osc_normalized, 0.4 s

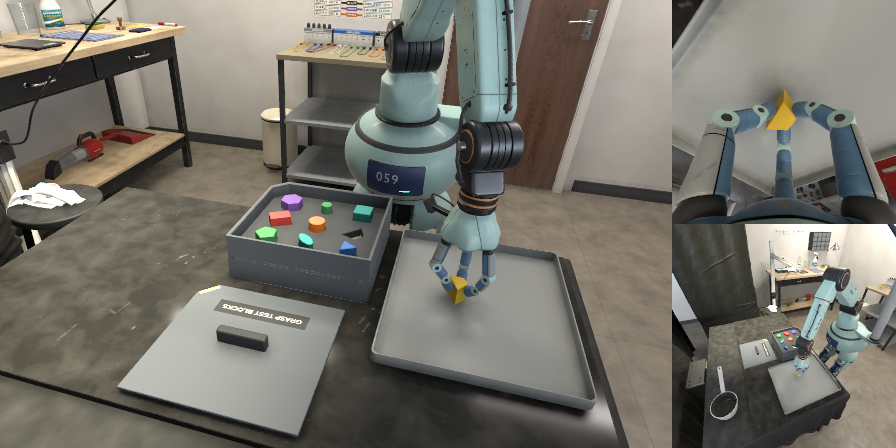R 432 184 800, 1 0 -100, -41 91 0, 22, tips 0 -18 146, 17 9 146, -17 10 146. Base. Camera 1091 143 1280, -83 -23 -51, -29 96 3

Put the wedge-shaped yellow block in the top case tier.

[-0.061, -0.247, 0.325, 0.001, -0.004, -0.377, 0.90, 0.000, 0.000, 0.000, 0.000, 0.000, 0.000, 0.000, 0.000, 0.000, 0.000, 0.000, 0.000]
